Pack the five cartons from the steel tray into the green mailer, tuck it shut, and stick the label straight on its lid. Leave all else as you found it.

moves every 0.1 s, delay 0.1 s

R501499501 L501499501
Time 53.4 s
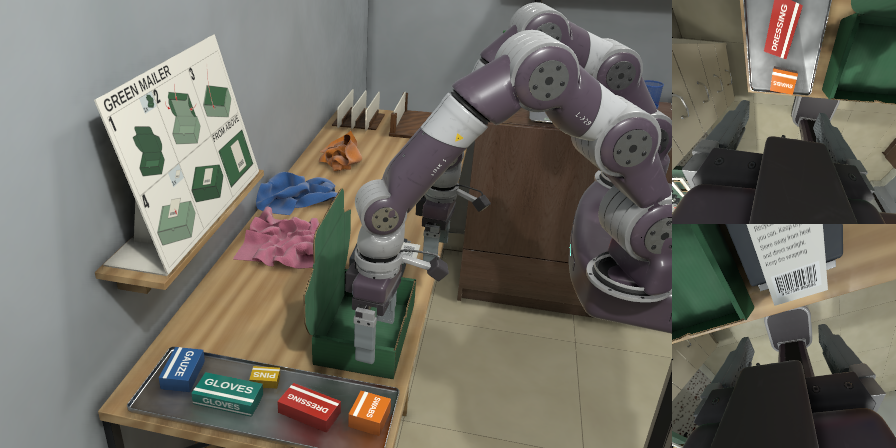C529 R553682550500600500535500593094e591566553 L515663456499600500535500594094e565558463

R501497501 L502497501
R501492500e500493500 L502492500e500493500
R502485500e499486500 L502485500e499486500
R502479501e500480500 L501478501e499481500
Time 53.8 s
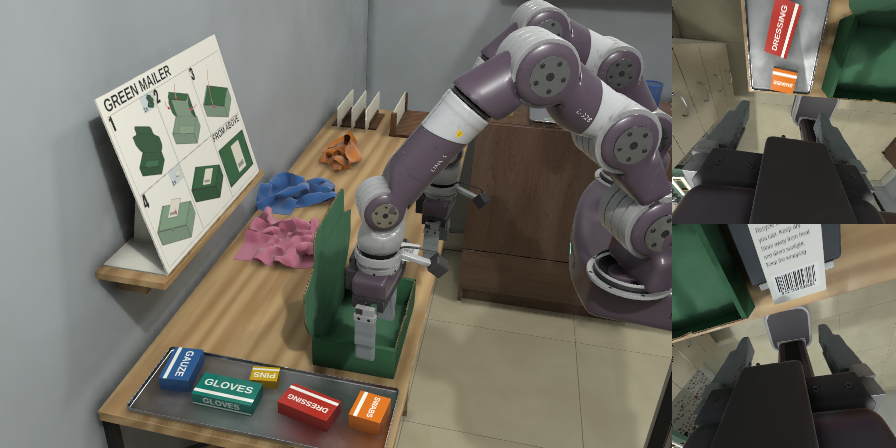C529 R553679550501600500535500593094e592565553 L515661456499600500535500594094e565556463

R502475501e502477501 L501474501e501478501
R501475501e501478500 L502474501e501478500
R501477500e500479500 L502476500e501479500
R501480500e499481500 L501480500e499481500
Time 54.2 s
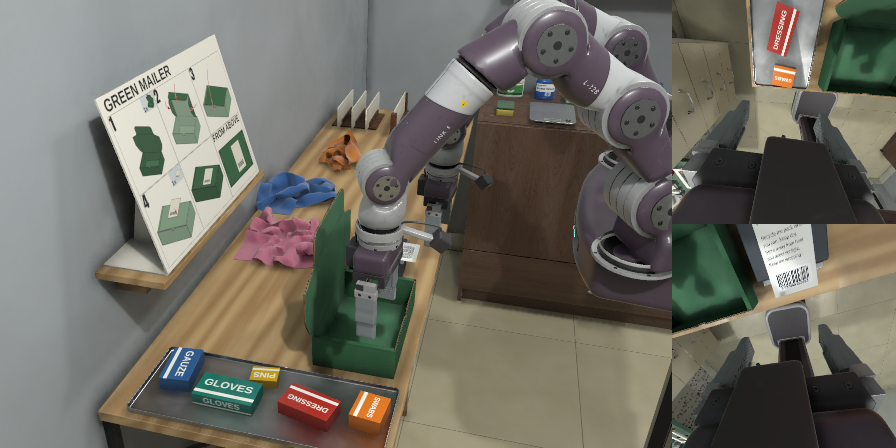C529 R553669550500600500535500593094e592555553 L515650456500600500535500594094e566547463

R501480501e500481500 L501480501e499481500
R501479501e500480500 L501479501e500480500
R502480501e499480500 L501479501e499481500
R502481500e499481500 L502480501e499481500
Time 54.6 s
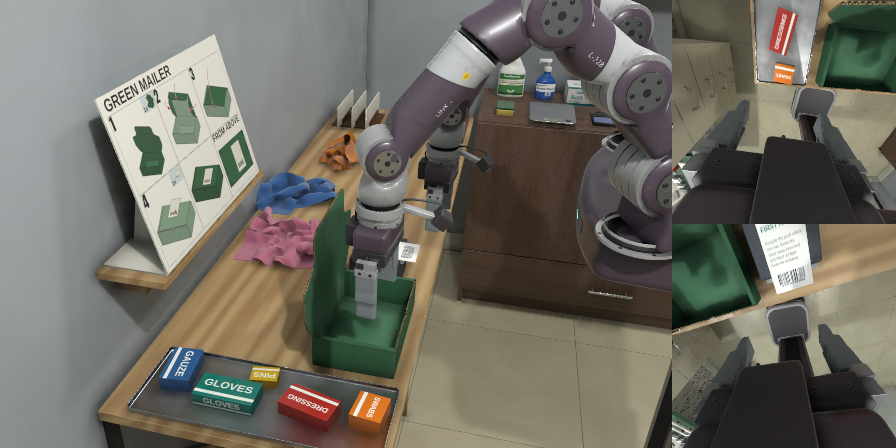C529 R553660550500600500535500593094e592546553 L514642456500600500535500594094e566538463

R501480500e499481500 L502479501e499481500
R501479501e500480500 L501479500e499480500
R502482501e498482500 L501482500e498482500
R502488501e496487500 L502488501e496486500
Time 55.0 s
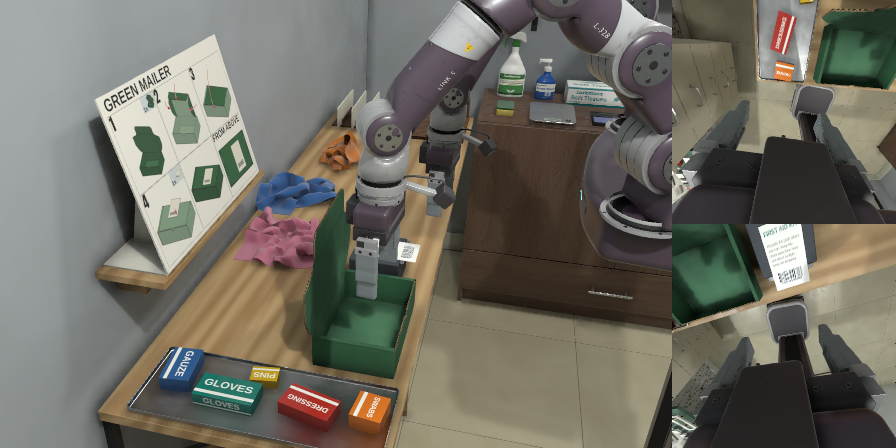C529 R553651550500600500535500593094e592537553 L514633456499600500535500594094e566529463

hold
hold
R501499500
hold
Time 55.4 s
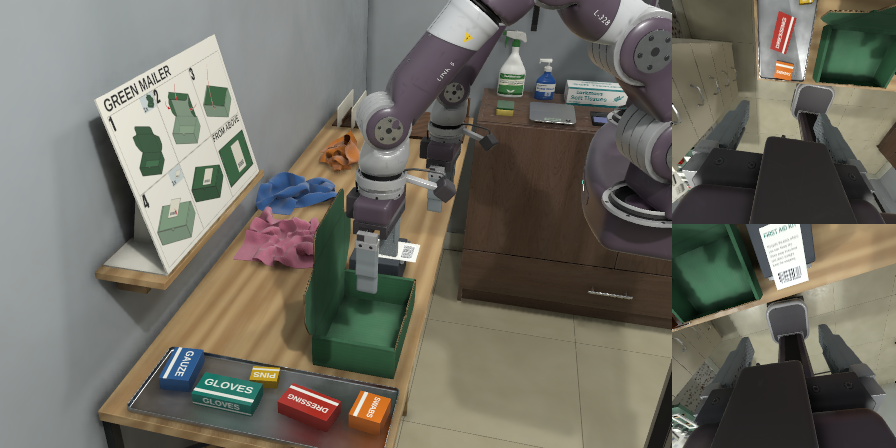C529 R553650550501600500536500593094e591534553 L514631456500600500535500594094e565525463

L502498500
hold
B500505495
B500514488
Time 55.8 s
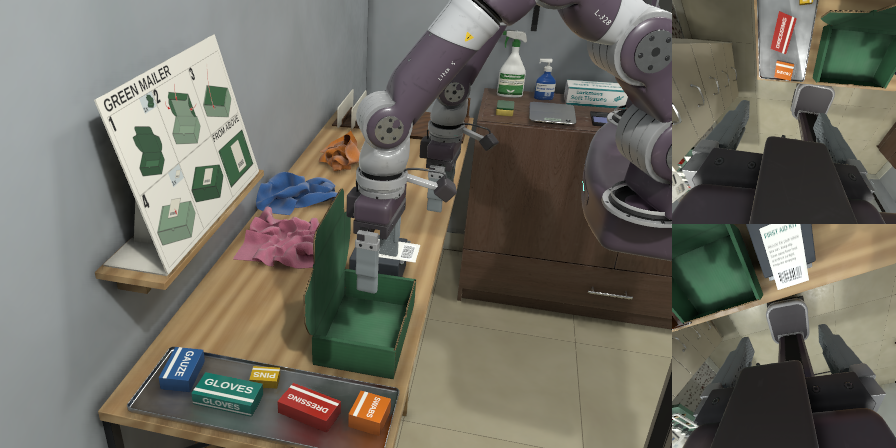C529 R553650550500600500536500593094e591534553 L515631456499600500535500594094e565525463

B501523480
B501531472
B501538465
B502545459
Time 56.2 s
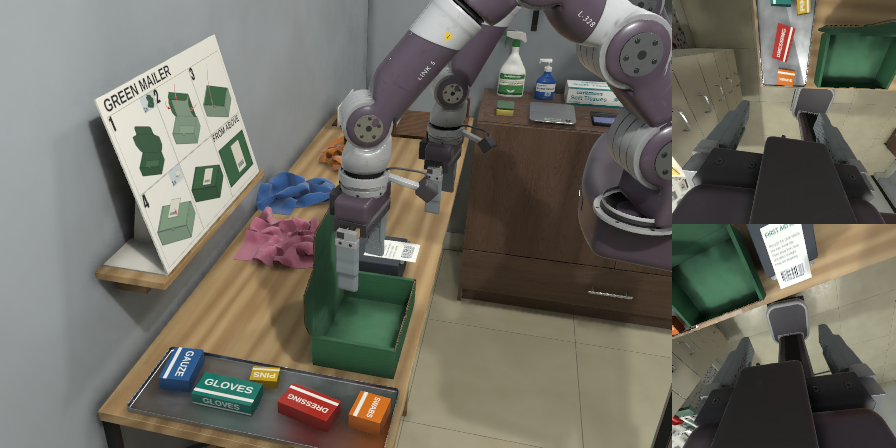C529 R552650547500600500542500591094e590534548 L507631456499600500542500591094e559525459

B503551453
B503556449
B503560446
B504562444
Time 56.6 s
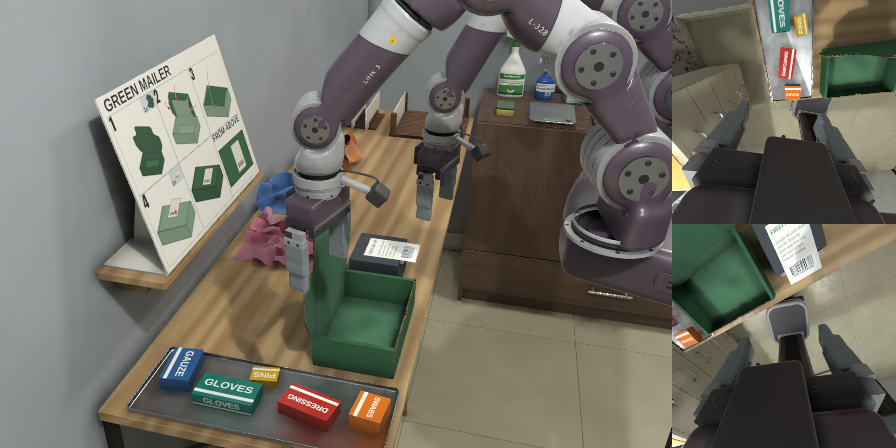C529 R548650539500600500555500583094e587534536 L491631456500600500555500584094e543525452

B504563443
B504562444
B503560445
B503557448
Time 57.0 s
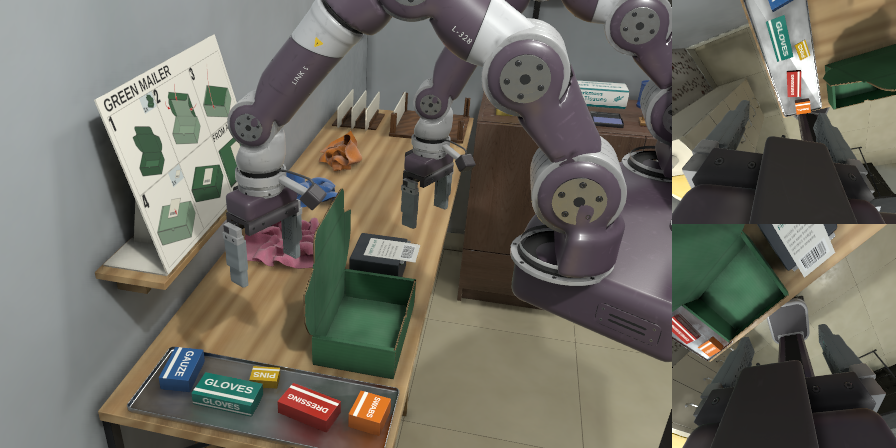C529 R542650531501600500569500573094e580534521 L471631459500600500569500573094e523526446

B503553452
B502548456
B502542462
B501534469
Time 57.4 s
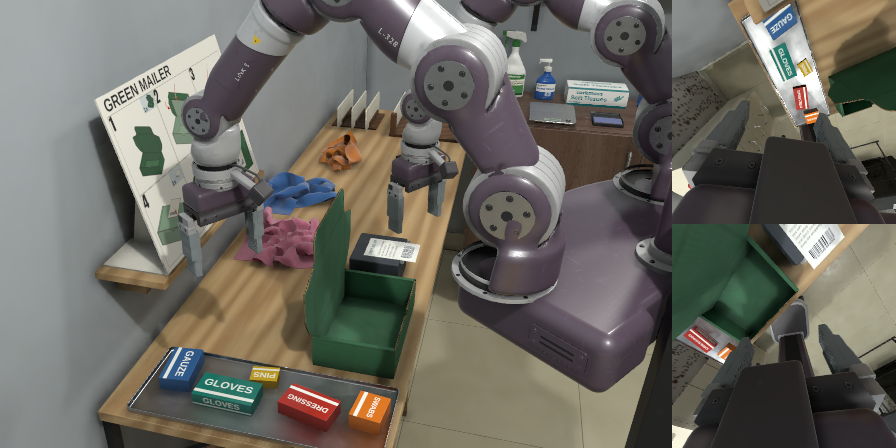C529 R537650525501600500578500562094e573534510 L456631464500600500578500562094e505525444

B501525477
B501517485
B500509492
hold
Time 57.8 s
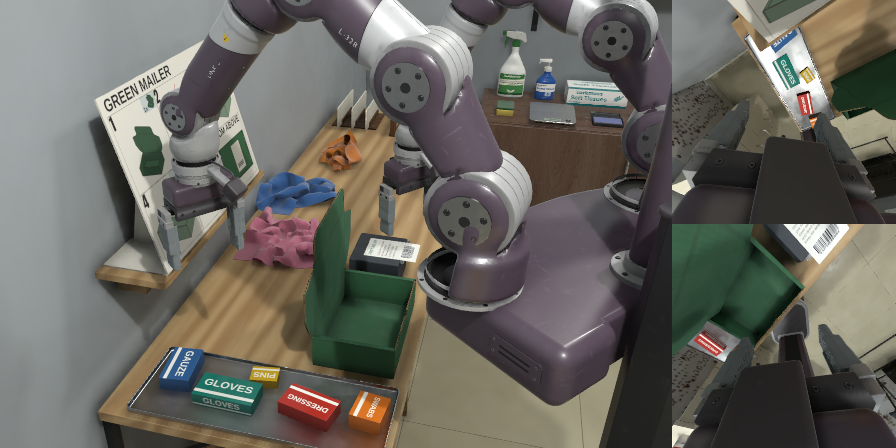C529 R534650523501600500582500557094e568534504 L450631467500600500582500557094e496525445

hold
hold
hold
hold
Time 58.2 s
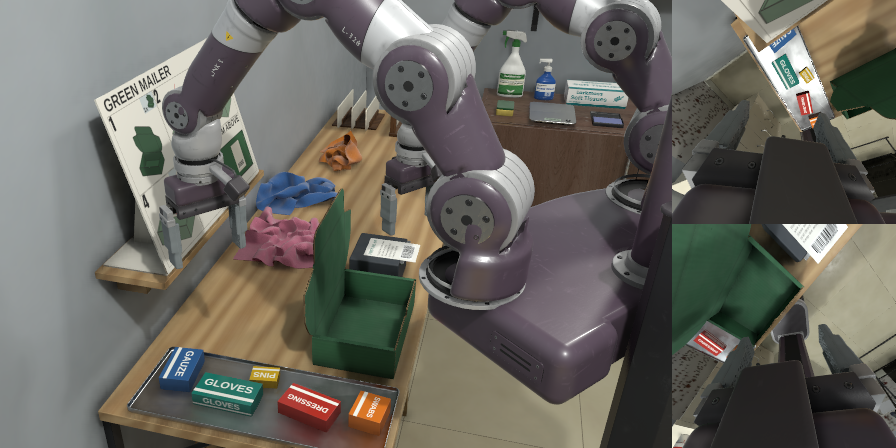C529 R535650523500600500582500557094e568534504 L450631468500600500582500557094e495525444

hold
hold
hold
R508499506499490501500 L502508500500495500500
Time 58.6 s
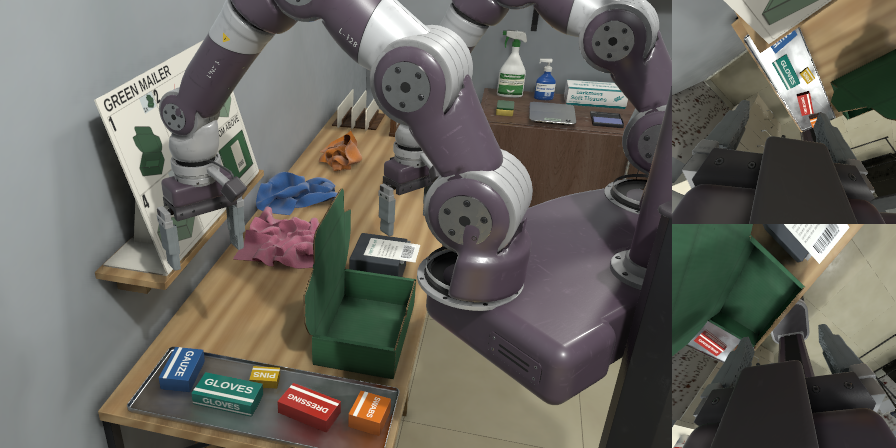C529 R534650523501600500582500557094e568534504 L450631467500600500582500557094e495525444

R514499513497480502493 L502521500500490500497
R521499520497474502500 L501536501500487500500
R527499526497471503487 L501546502500485501493
R530499528497471505500 L503553501500483501500
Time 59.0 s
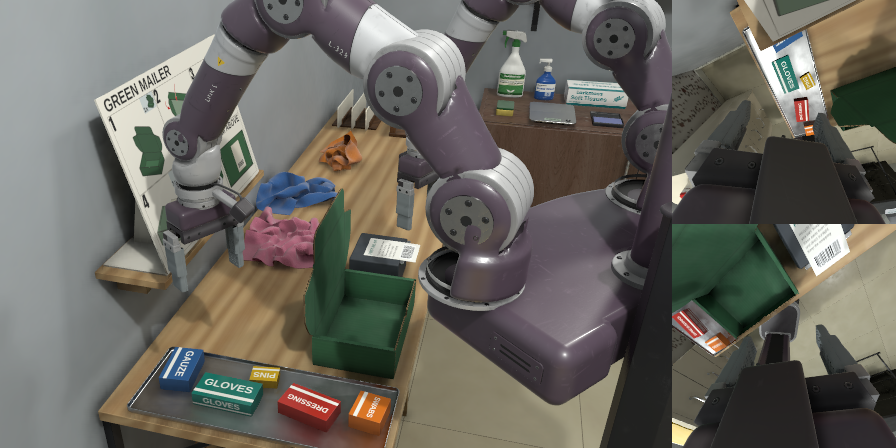C529 R541649530498600496561505579075e572533508 L450644468500600500572500569084e491531447

R530499527497472505480 L505556501500483501493
R530499526499471506500 L505556500500483501500
R530498526500470507483 L505556499500482501497
R531498526500470508500 L506556498500482501500
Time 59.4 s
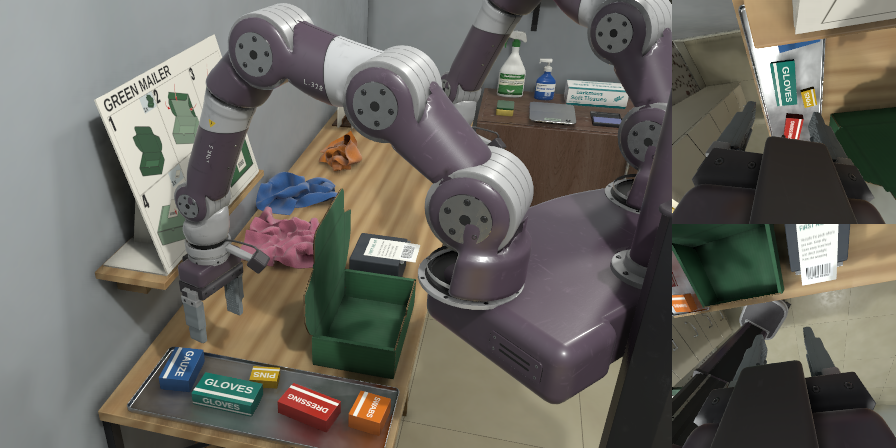C529 R554649542492599490520512597040e581533518 L451669468501600499551500586074e481547452

R532499526501470508491 L507554498501483501500
R534499528503470509500 L506546499501486501500
R535498528504469510500 L504534499500489501500
R531499525505469509500 L502518500
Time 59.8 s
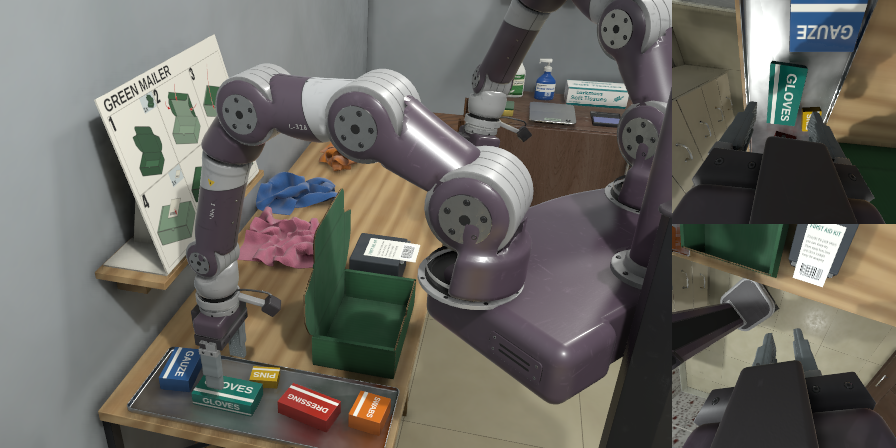C529 R567649554484598486473509596028e593534526 L453691467501600499530500595074e476567455

R524502519505472508500 L501505500
R514502509503483505500
R505500502502494501500
hold
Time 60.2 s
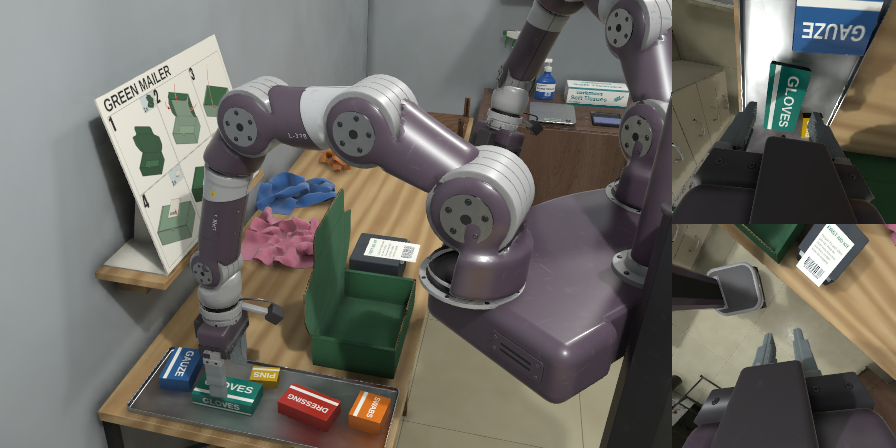C529 R576649561478596484443501582028e601537531 L454694468500600499527500596074e475571456

hold
hold
hold
R502499499 L502498499
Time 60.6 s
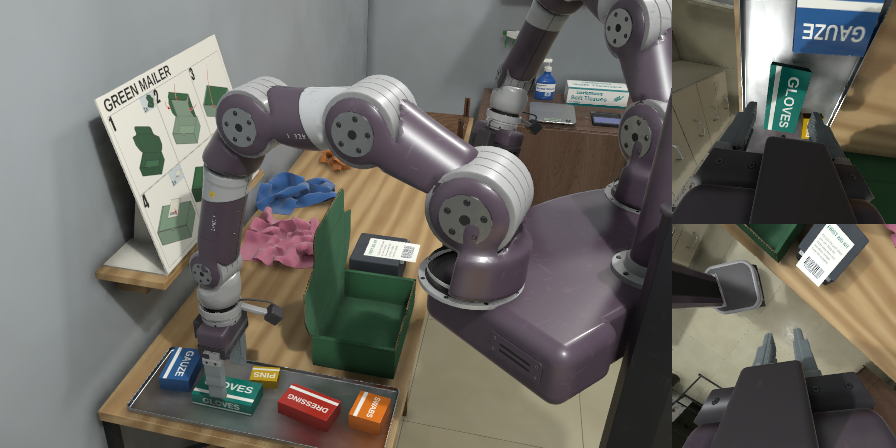C529 R576649561479597485443500582028e601537531 L453694468500600500527500596074e475571456

hold
L501498499
hold
R501499499
hold
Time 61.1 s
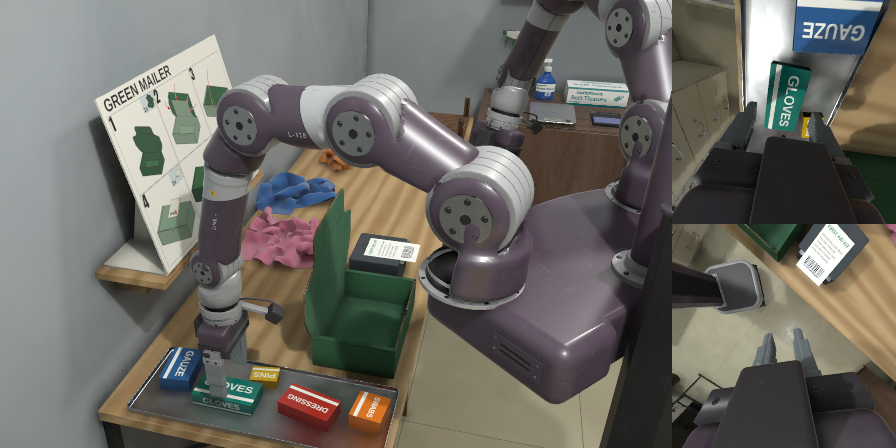C529 R576649561479597485443500582028e601536531 L454694467500600500527500596074e475571456

L501505500
L501515500
L501520500
L500520500
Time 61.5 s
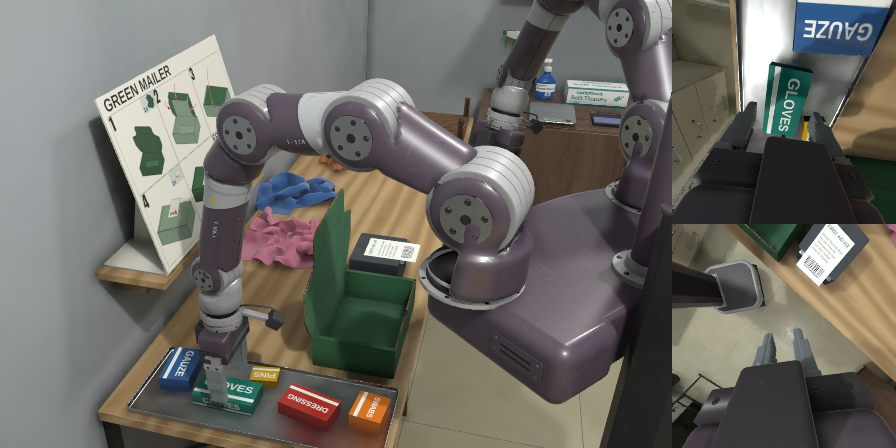C529 R576649561479597485443500582028e601536531 L454698468501600499527500596074e475574456

L500514500
L501506500
hold
hold
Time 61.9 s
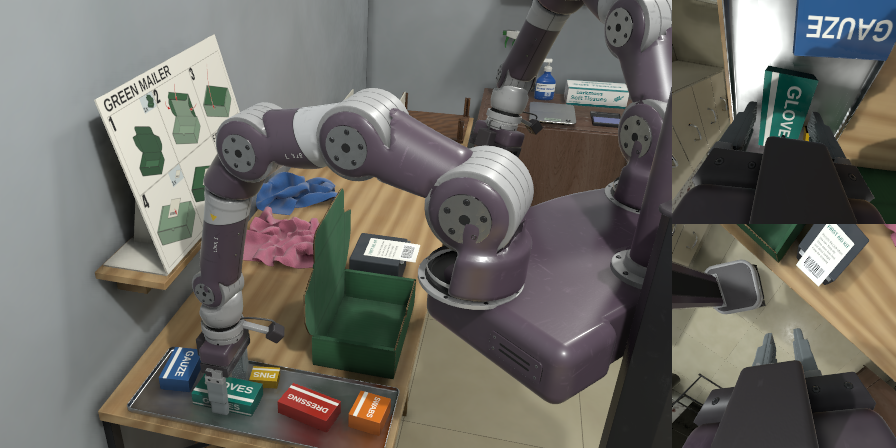C529 R576649561479597485443500582028e601536531 L453704468501600499527500596074e474580457

L501498499500500501474
hold
hold
hold
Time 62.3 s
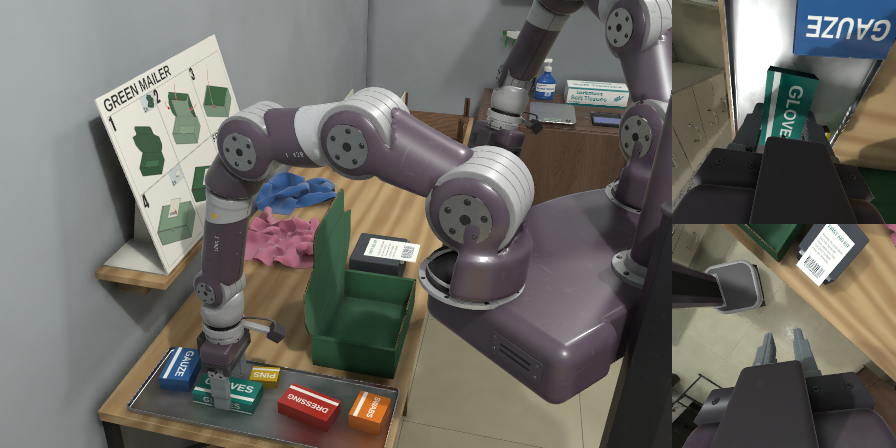C529 R576649561479597485443500582028e601536531 L453703468500600499527501596055e474580457

hold
L501500499500500500492
hold
hold
L502482499
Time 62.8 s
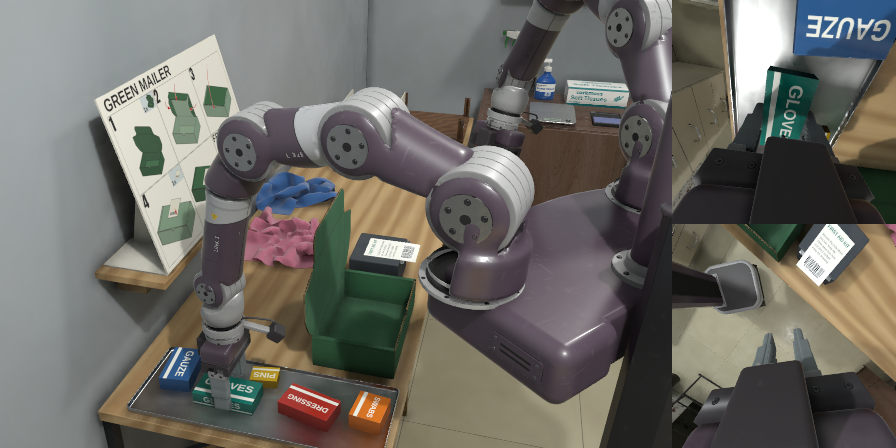C529 R576649561479597485443500582028e601536531 L454703468500600500527500596054e474580457

L505464499
L517457498
L533459495500499500500
L548467490
